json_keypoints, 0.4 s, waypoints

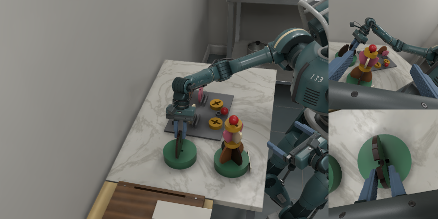R 611 -77 107, 18 31 -93, 86 -52 -1, 22. L 360 256 318, 27 -96 -7, -94 -28 18, 110. Base. Camera 931 1029 1206, -18 -75 -64, -96 29 -7
{"right": {"points": [589.7, -114.3, 218.7, 593.3, -66.2, 106.9, 628.9, -87.8, 106.5]}, "left": {"points": [328.2, 371.5, 326.2, 298.9, 238.2, 329.6, 421.6, 274.0, 306.0]}, "base": [0.0, 0.0, 0.000]}

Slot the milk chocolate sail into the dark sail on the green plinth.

{"right": {"points": [587.2, -117.1, 256.2, 591.3, -69.0, 144.4, 626.9, -90.6, 144.2]}, "left": {"points": [328.0, 371.5, 326.4, 298.7, 238.2, 329.8, 421.5, 274.0, 306.2]}}
